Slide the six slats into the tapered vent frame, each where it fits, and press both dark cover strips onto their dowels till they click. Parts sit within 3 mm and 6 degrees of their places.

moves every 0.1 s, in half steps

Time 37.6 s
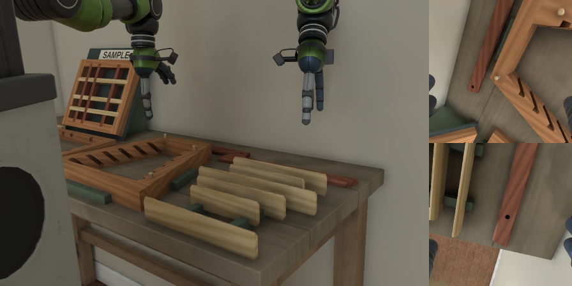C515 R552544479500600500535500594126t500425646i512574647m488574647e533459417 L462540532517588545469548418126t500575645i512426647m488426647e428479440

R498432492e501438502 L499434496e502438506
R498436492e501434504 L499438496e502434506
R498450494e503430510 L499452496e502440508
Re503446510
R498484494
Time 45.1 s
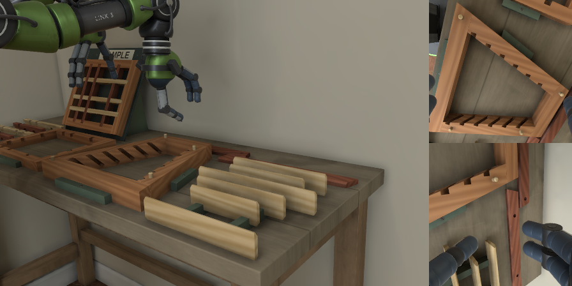C515 R481541493536582544552443564045t500468645i512530647m488530647e406490422 L423525523500600500543500590126t500575645i512426647m488426647e334492488

B514530496
B511524497
B508516498
B505509499
hold
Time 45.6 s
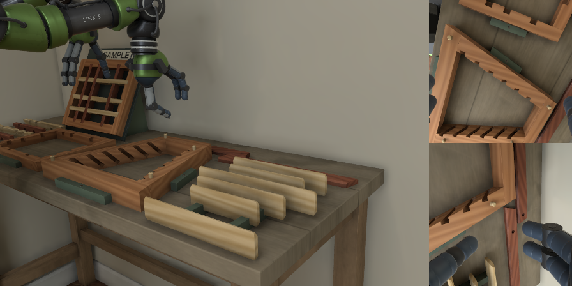C515 R474541502536582543553443563045t500468645i512530647m488530647e399490431 L416525532500600500543500590126t500575645i512426647m488426647e327492498

hold
hold
hold
hold
hold
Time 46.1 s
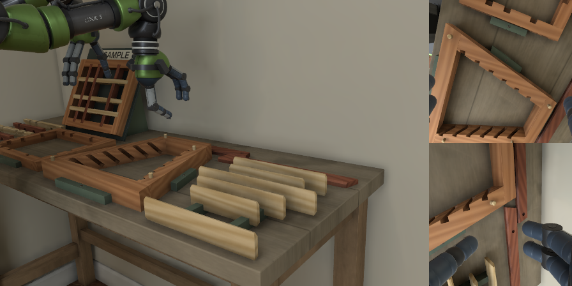C515 R475542501536582544553443563045t500468645i512530647m488530647e399491432 L417525532500600501543500590126t500575645i512426647m488426647e327492498

hold
hold
hold
R503506479497500503500t500503500i500497500m500497500
R511514457492500506500t500504500i500495500m500495500
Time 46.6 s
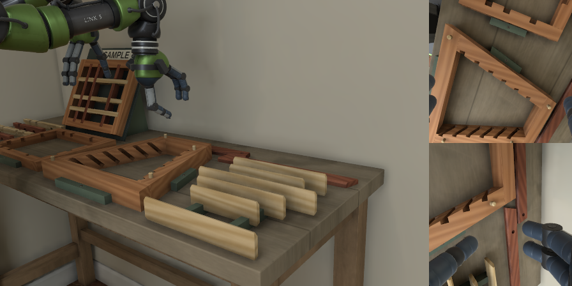C515 R475542501536583543553444563045t500468645i512530647m488530647e399491432 L417525532500600500543500590126t500575645i512426647m488426647e327492498

R520524425485500511500t500504500
R528532397481500515500t500504500i500495500m500495500
R532540378476500520500t500504500i500496500m500496500
R536546367475502522500t500508498i500493498m500493498
R538546362472502521500t500502500i500499500m500499500
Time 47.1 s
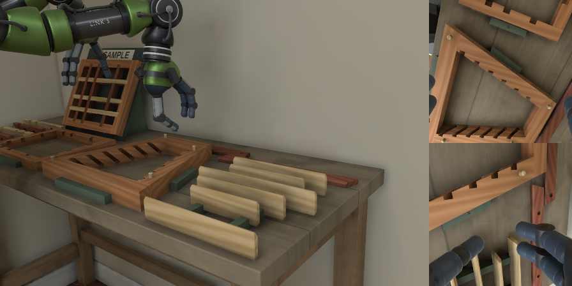C515 R480548483527590533558457569031t500475645i512523646m488523646e398491437 L417525532500600500543500590126t500575645i512426647m488426647e327492498

R539548359472502520500t500508498i500493498m500493498
R537548360472500520500t500498501i500502501m500502501
R537548360472500521500
R538546362471500522500
R536544367471502524500
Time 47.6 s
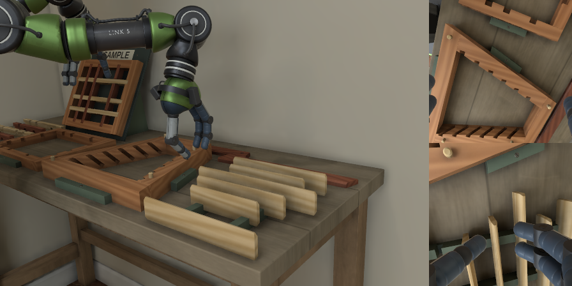C515 R488558456514598517563478575029t500476645i512522646m488522646e406492443 L417525532500600500543500590126t500575645i512426647m488426647e327492498

R530536387476502520500
R524528412481500515500
R513516446
R506508471
hold
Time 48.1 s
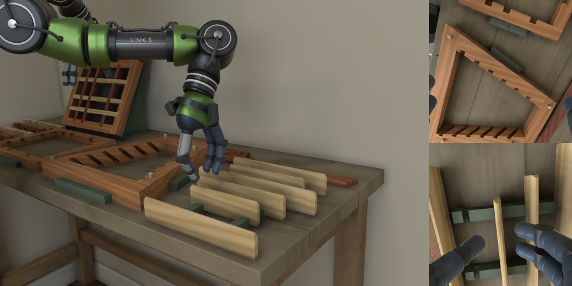C515 R492564440504600506564493576030t500476645i512523647m488523647e416493445 L417525532500600500543500590126t500575645i512426647m488426647e327492498

hold
hold
hold
hold
R497498499
R504502494t500504500i500495500m500495500
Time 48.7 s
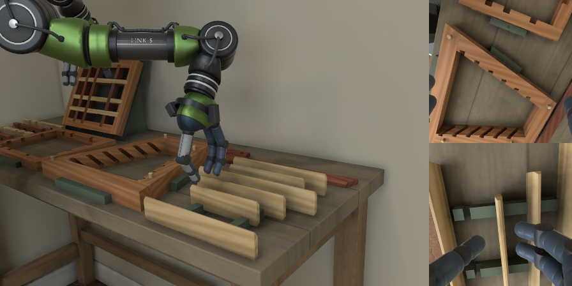C515 R493564439504600505564494576030t500476645i512523647m488523647e416493445 L417526532500600500543500590126t500575645i512426647m488426647e327492498

R517510484498502501500
R531524472t500504500i500495500m500495500
R545538464t500504500i500495500m500495500
R544550467498500501500t500504500i500495500m500495500
R530552475t500504500i500495500m500495500
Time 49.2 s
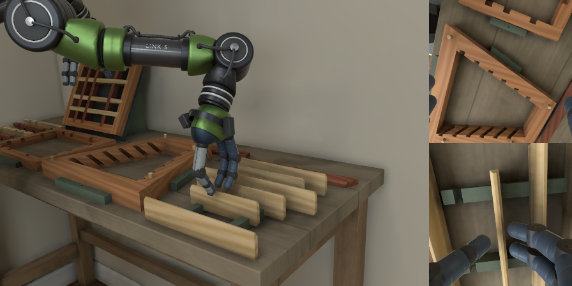C515 R499570434503600504565495576016t500482645i512515647m488515647e424492445 L417525532500600500543500590126t500575645i512426647m488426647e327492498

R514542487t500504500i500495500m500495500
R504526494t500504500i500495500m500495500
Rt500504500i500495500m500495500
Rt500504500i500495500m500495500
R497500499t500499500i500497500m500499500
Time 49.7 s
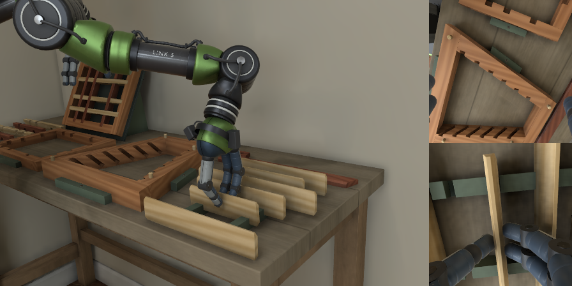C515 R501575433503600504565495576006t500487646i512510647m488510647e428492445 L417525532500600500543500590126t500575645i512426647m488426647e327492498

Rt500505498i500496498m500496498
Rt500511495i500492496m500491496
Rt500516492i500489494m500488494
Rt500515493i500489495
R497490499i500488495m500488495
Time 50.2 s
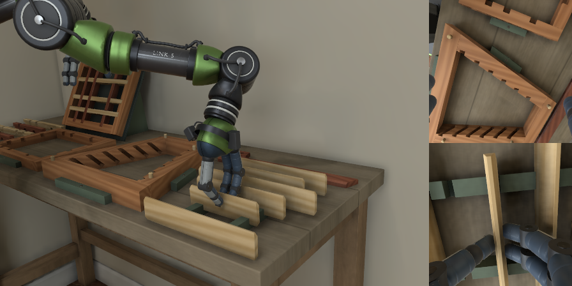C515 R501575433503600504565495576004t500488644i512509646m488509646e428492445 L417525532500600500543500590126t500575645i512426647m488426647e327492498

R497478499
R497458499502500499500
R497436499505500496500
R490418511511500491500
R476410535516500486500
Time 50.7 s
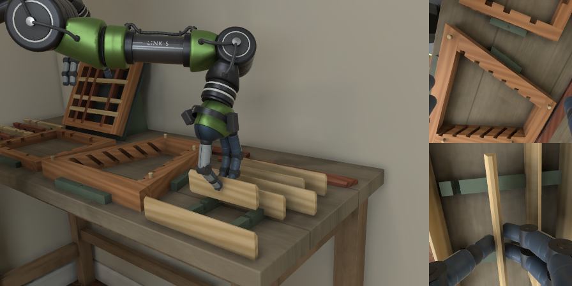C515 R500565434506600507565491576004t500488644i512509646m488509646e425492445 L417526532500600500543500590126t500575645i512426647m488426647e327492498

R459424565520500482500
R445452596520500482500
R435478613520500482500
R431494624521500484500
R429502627523500483500
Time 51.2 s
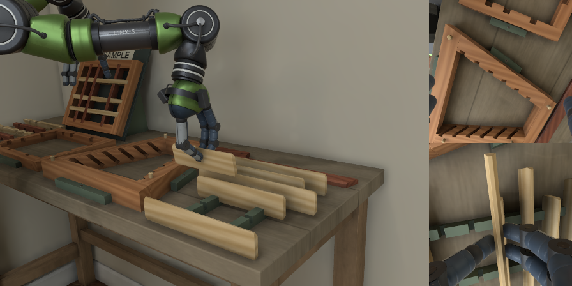C515 R490558453517597519563474574004t500488644i512509646m488509646e408492444 L417525532500600500543500590126t500575645i512426647m488426647e327492498

R429504629523500483500
R427506628523500483500
R428506630523500483500
R427508628523500483500
R428506630523500483500
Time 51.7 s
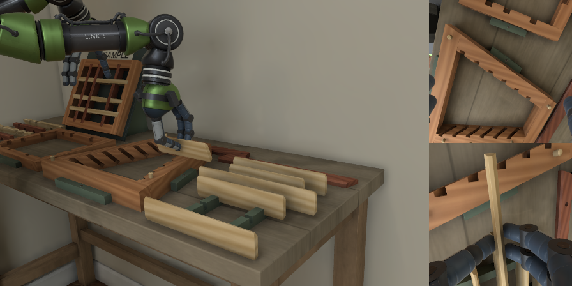C515 R479559476527591531559459570004t500488644i512509646m488509646e395490437 L417525532500600500543500590126t500575645i512426647m488426647e327492498

R428508630523500483500
R430506631523500483500
R429508629523500483500
R429508629523500483500
R430510627521500484500t500513495
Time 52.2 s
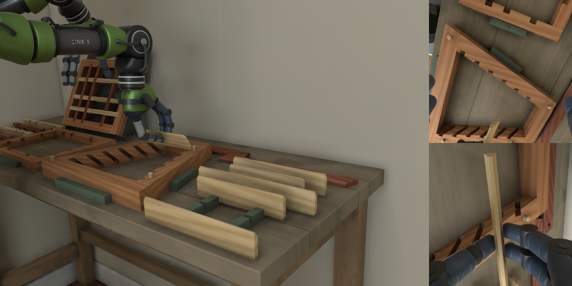C515 R465560504539581543553442562004t500488644i512509646m488509646e396489426 L417525532500600500543500590126t500575645i512426647m488426647e327492498

R437514621522498486500
R455522604517498488500
R479530580512498492500
R497530552
hold
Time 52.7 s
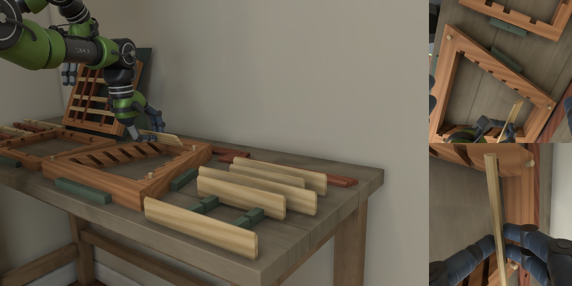C515 R459565521544575550548434557004t500488644i512509646m488509646e405491427 L417526532500600500543500590126t500575645i512426647m488426647e327492498

R502510510
hold
hold
hold
hold
hold
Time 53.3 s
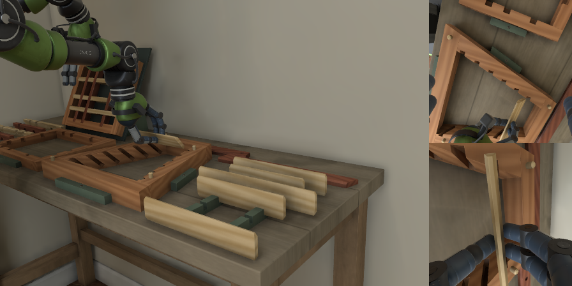C515 R459566522543575550548433557004t500488644i512509646m488509646e406491429 L417525532500600500543500590126t500575645i512426647m488426647e327492498

hold
R500500500
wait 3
R502502504504496505500
R505504506508490507500t500512495i500487494m500487494
R508510507509490509500
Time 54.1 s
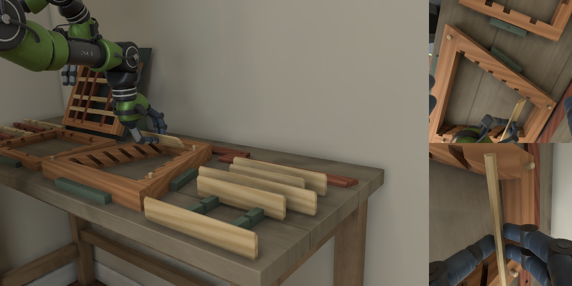C515 R460566522541575552549433557004t500488644i512509646m488509646e406491429 L417525532500600500543500590126t500575645i512426647m488426647e327492498

R510512508508490507500
R511512506
R510510502500498500500
R506510504497504497500
R503510507495508494500
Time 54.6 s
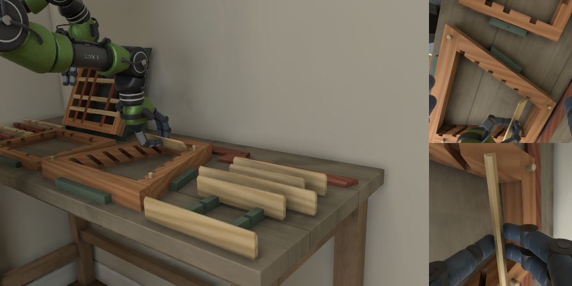C515 R462568523537574556548433557004t500488644i512509646m488509646e406491432 L417525532500600500543500590126t500575645i512426647m488426647e327492498

R502514514494510492500
R503520516493510490500
R509528520
R514532522
R517534523
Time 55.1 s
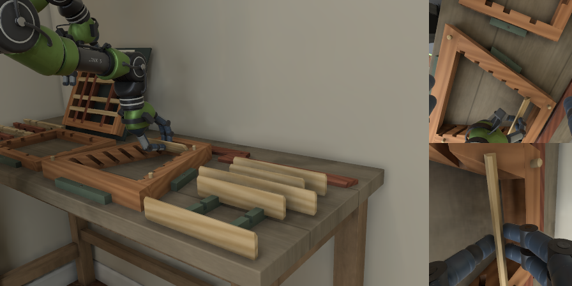C515 R463573527544574551548433557004t500488644i512509646m488509646e409492436 L417526532500600500543500590126t500575645i512426647m488426647e327492498

R516532521
R513524514
hold
hold
hold
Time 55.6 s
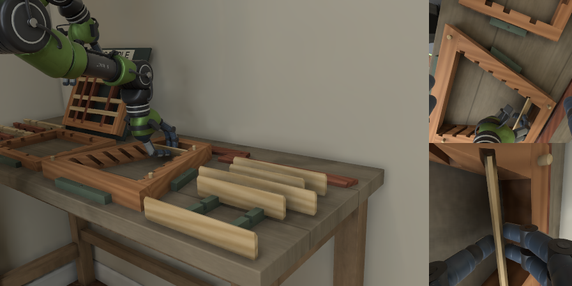C515 R466578530544574551548433557004t500488644i512509646m488509646e412493441 L417525532500600500543500590126t500575645i512426647m488426647e327492498

hold
R497498499t500509497i500490496m500490496
R497496497t500503499i500497499m500497499
R489484490t500499500i500501500m500501500
R483468477498500501500t500498500i500502500m500502500
R486452451495500504500t500497500i500503500m500503500
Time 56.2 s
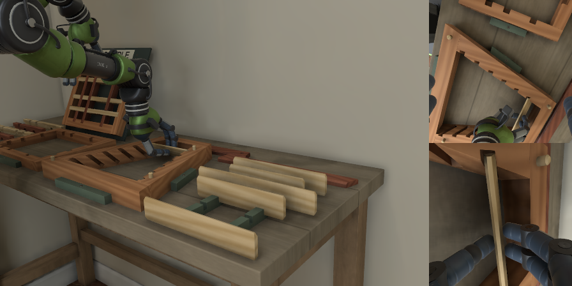C515 R465576529544574550548433557007t500486645i512511647m488511647e411492439 L417526532500600500543500590126t500575645i512426647m488426647e327492498

R501444429493500508500t500496500i500504500m500504500
R532452411486500513500t500489500i500512500m500512500
R561464404482500517500t500492500
R584478400476500520500
R596484399474500521500
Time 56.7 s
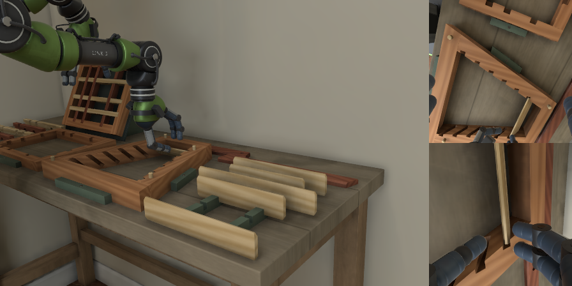C515 R471568513537582544553443563028t500477645i512522647m488522647e406492436 L416525532500600500543500590126t500575645i512426647m488426647e327492498

R600486397474502521500
R601488394475502522500
R601488394475502522500
R601488394473500523500
R599486395472500521500
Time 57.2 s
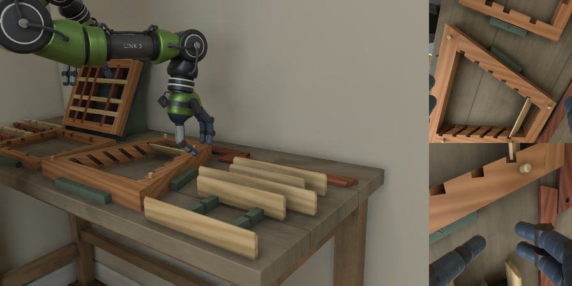C515 R491566493524592530560462570030t500476645i512523647m488523647e415493445 L417525532500600500543500590126t500575645i512426647m488426647e327492498

R599486395472500521500
R596488399472500521500
R593488405474500521500
R577490418479502516500
R559490438483502512500
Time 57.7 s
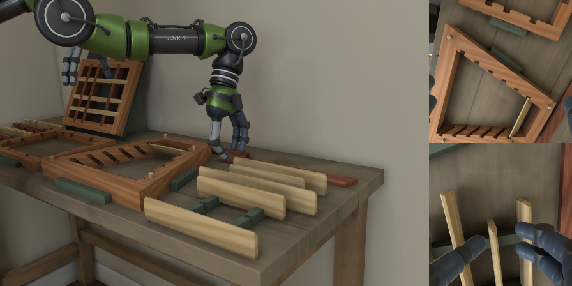C515 R509564474511598514564482575030t500476645i512523647m488523647e433490452 L417526532500600500543500590126t500575645i512426647m488426647e327492498

R536492459
R519494478493500503500
hold
hold
hold
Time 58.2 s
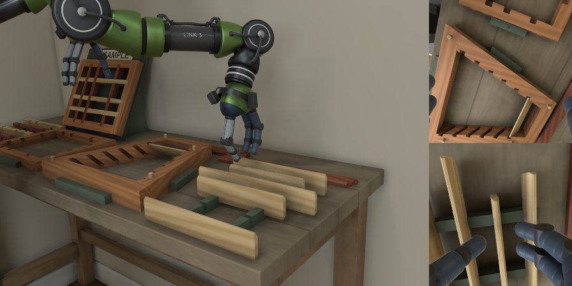C515 R513564469508599509565488575030t500476645i512523647m488523647e439489453 L417525532500600500543500590126t500575645i512426647m488426647e327492498

hold
R514506487498500501500t500503501i500496500m500496500
R530514473495500504500t500504501i500495500m500495500
R551530457493500508500t500504500i500495500m500495500
R563542449491500509500t500506500i500495500m500495500
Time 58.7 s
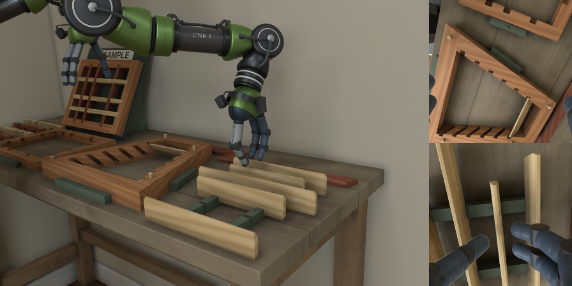C515 R518567465505600506565492576021t500480646i512519647m488519647e445487453 L417525532500600500543500590126t500575645i512426647m488426647e327492498

R551550457t500506500i500495500m500495500
R531550471i500495500m500495500
R509536487496500502500t500505500i500495500m500495500
R500520496t500506500i500495500m500495500
Rt500506500i500495500m500495500
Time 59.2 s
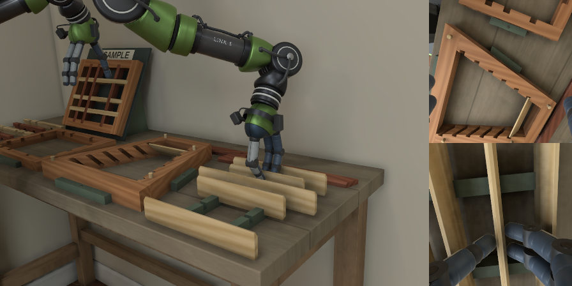C515 R524575461502600503565496576007t500488646i512512647m488512647e457482455 L417525532500600500543500590126t500575645i512426647m488426647e327492498

R497500499t500503500i500494500m500494500
Rt500504498i500497498m500497498
Rt500510495i500493496m500493496
Rt500516491i500489494m500489494
Rt500516492i500488495m500488495
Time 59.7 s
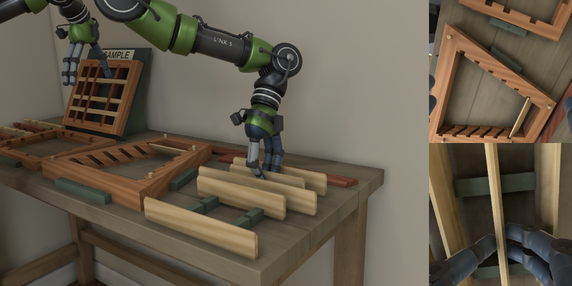C515 R524575461502600503565496576004t500490645i512511646m488511646e458481455 L417526532500600500543500590126t500575645i512426647m488426647e327492498

R497494499
R497484499
R497470499502500499500m500487495
R497444499505500496500
R492424502509500491500
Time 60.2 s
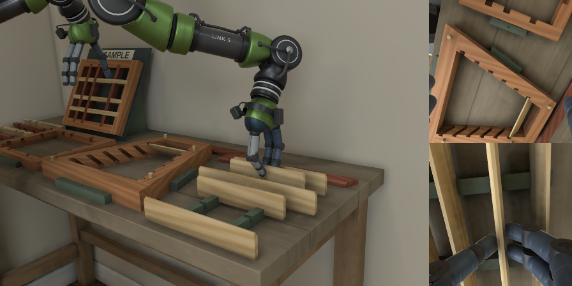C515 R524570461503600504565495576004t500491645i512511647m488511647e456482454 L417526532500600500543500590126t500575645i512426647m488426647e327492498

R470412516515500484500
R441414534521500479500
R409438555523500478500
R387466570524500480500
R373488578523500483500
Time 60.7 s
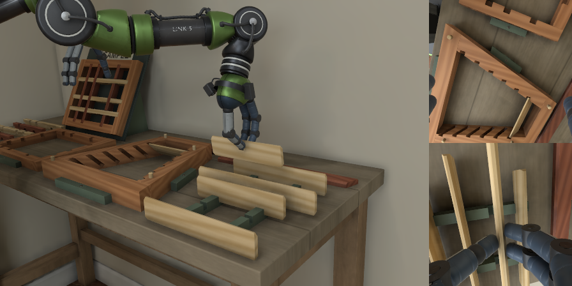C515 R511558469516597517563477574004t500491645i512511647m488511647e434490450 L417525532500600500543500590126t500575645i512426647m488426647e327492498

R368500582523500483500
R368504582523498483500
R367506583524498480500
R367506583524500480500
R367506583524500480500t500513494i500487494m500487494
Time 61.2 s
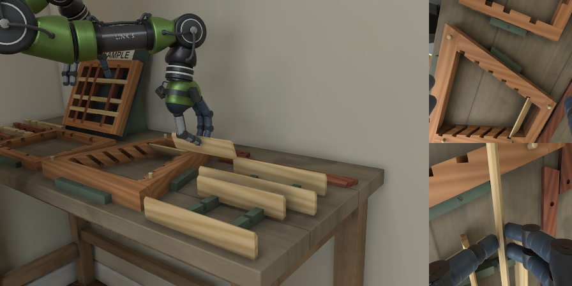C515 R487559486527591531559459569004t500491645i512511647m488511647e408492442 L417525532500600500543500590126t500575645i512426647m488426647e327492498

R367506585525500482500
R370508586527500481500
R373508587527500481500
R375508586525500482500
R379512582525498482500
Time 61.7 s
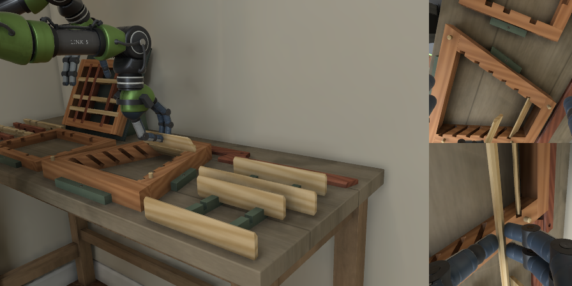C515 R463560503539581544553442562003t500490645i512511646m488511646e396489426 L417525532500600500543500590126t500575645i512426647m488426647e327492498

R389516575521498484500
R425526563517498488500
R463532548
R490528531
hold
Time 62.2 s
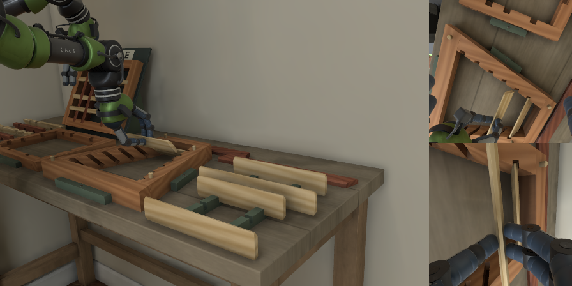C515 R452565513544575550549433557003t500490645i512511646m488511646e402488419 L417525532500600500543500590126t500575645i512426647m488426647e327492498

hold
R498502501
hold
hold
R499498498504494505500
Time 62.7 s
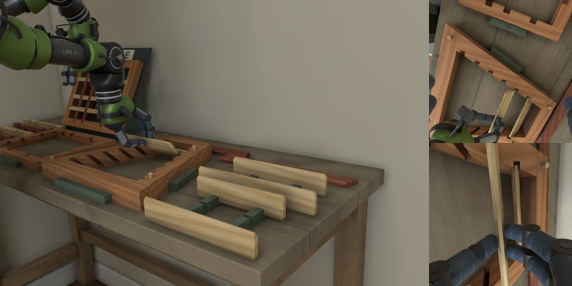C515 R452566514543575551548433557003t500490645i512511646m488511646e403489420 L417525532500600500543500590126t500575645i512426647m488426647e327492498

R502498499508490507500
R505504502508488507500
R506508504
R509510505
R510510502
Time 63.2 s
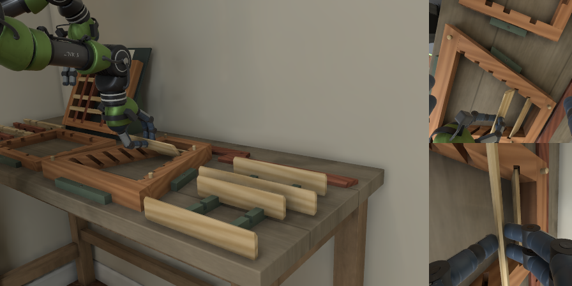C515 R453567515538574556548433557003t500490645i512511646m488511646e401489421 L417525532500600500543500590126t500575645i512426647m488426647e327492498

R508510503498504496500
R505512506496506495500
R501516513495508494500
R503520516495508494500
R508528518496506495500
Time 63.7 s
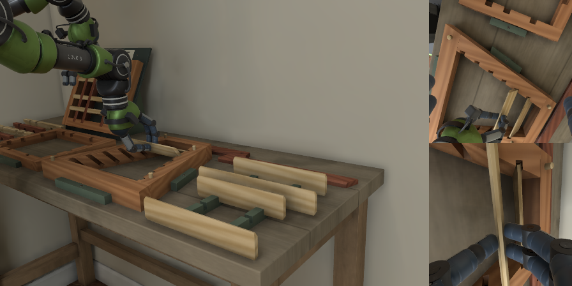C515 R455570516541574553548433557003t500490645i512511646m488511646e403490423 L417525532500600500543500590126t500575645i512426647m488426647e327492498

R514532522
R517536523
R517534523
R511524515
R506512508
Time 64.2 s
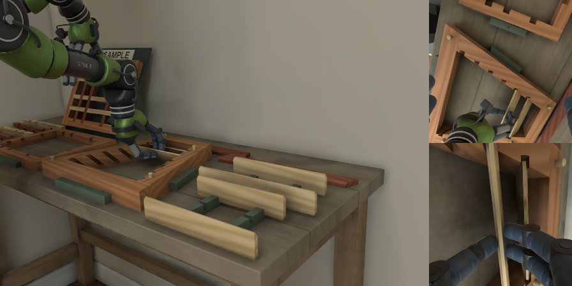C515 R458576521543574551548433557004t500490645i512511646m488511646e406491430 L417526532500600500543500590126t500575645i512426647m488426647e327492498

hold
hold
hold
Rt500510496i500490496m500490496
R497496497t500503499i500497499m500497499
R491484489t500499500i500501500m500501500
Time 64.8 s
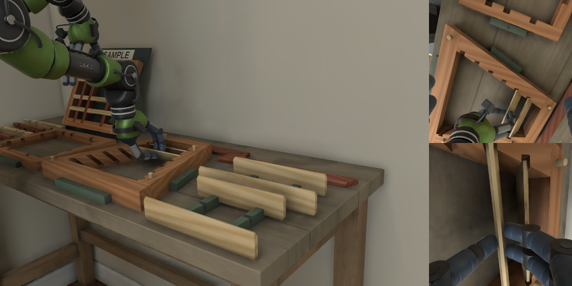C515 R458576521543574551548433557005t500489645i512511646m488511647e407491431 L417526532500600500543500590126t500575645i512426647m488426647e327492498

R482470475t500498500i500502500m500502500
R484452450496500502500t500497500i500503500m500503500
R493444426492500506500t500496500i500504500m500504500
R520450405485500511500t500487500i500512500m500512500
R547466392481500515500t500487500i500512500m500512500
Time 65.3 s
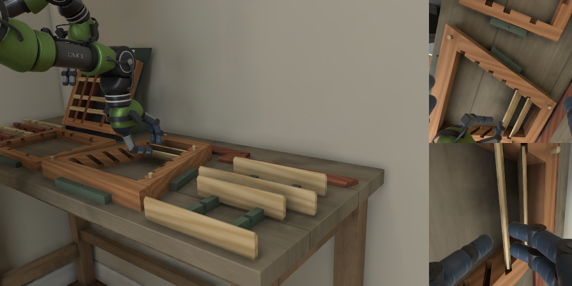C515 R458568509540578548550438560021t500481645i512519647m488519647e401489423 L417525532500600500543500590126t500575645i512426647m488426647e327492498

R566478386478502519500
R574486383476502520500
R577488381475502522500
R577488381474502521500
R579488380474500521500
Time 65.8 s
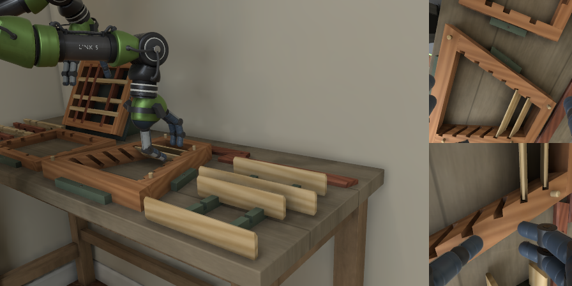C515 R472566487529589535558455568035t500473645i512526647m488526647e395490432 L417525532500600500543500590126t500575645i512426647m488426647e327492498

R578488378474500521500
R581488379474500521500
R581488379472502521500
R578488383472502521500
R574488389474502521500
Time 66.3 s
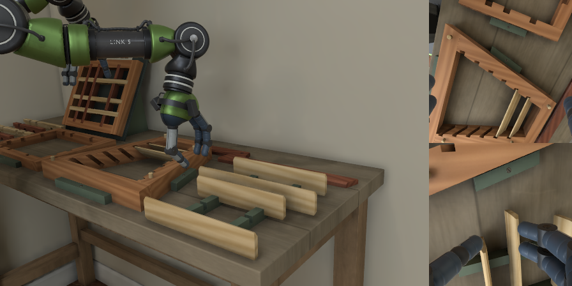C515 R487564464516597520563475574036t500473645i512526647m488526647e406492442 L417525532500600500543500590126t500575645i512426647m488426647e327492498

R561490408479500516500
R546492428483500512500
R527494454488500508500
hold
R504498489
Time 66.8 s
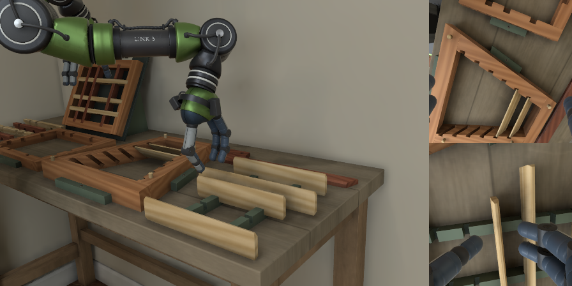C515 R495563453509599511564486575036t500473645i512526647m488526647e417493445 L417525532500600500543500590126t500575645i512426647m488426647e327492498

hold
hold
hold
R511504491498500501500t500504500i500496500m500496500
R524510480497500503500i500495500m500495500
R545518464494500505500t500504500m500495500
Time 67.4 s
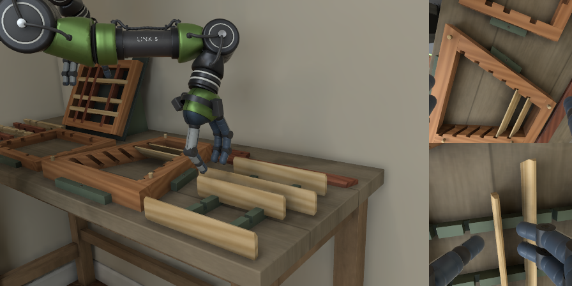C515 R496563452509599510564487576033t500475645i512525647m488524647e419493446 L417525532500600500543500590126t500575645i512426647m488426647e327492498

R562528452491500509500t500504500i500495500m500495500
R564538448491500509500t500504500i500495500m500495500
R558546454490500507500t500504500i500495500m500495500
R538546467t500504500i500495500m500495500
R518542483t500504500i500495500m500495500
